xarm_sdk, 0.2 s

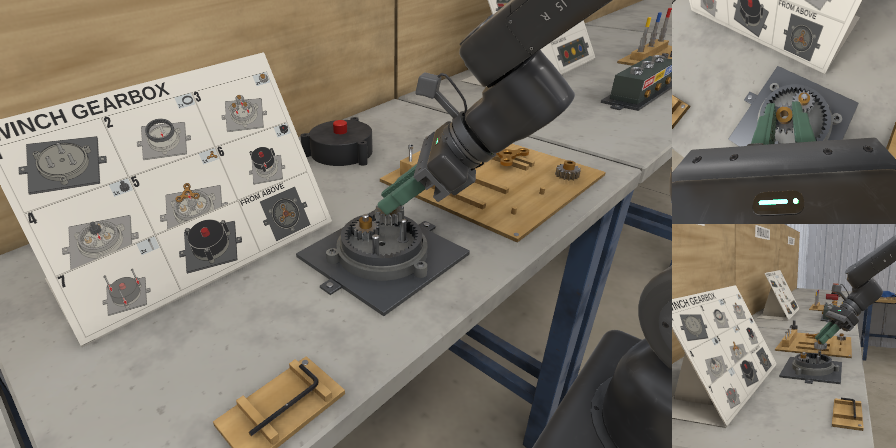R 456 -17 105, 64 34 -69, 47 -88 0, 19. Camera 85 465 464, 59 -59 -55, -73 -68 -6
arm.set_servo_cartesian([455.7, -16.7, 104.7, 179.8, -46.6, 28.0])
arm.set_gripper_position(149)

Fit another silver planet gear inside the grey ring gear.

arm.set_servo_cartesian([460.4, 5.8, 95.0, 179.9, -46.8, 30.7])
arm.set_gripper_position(2)
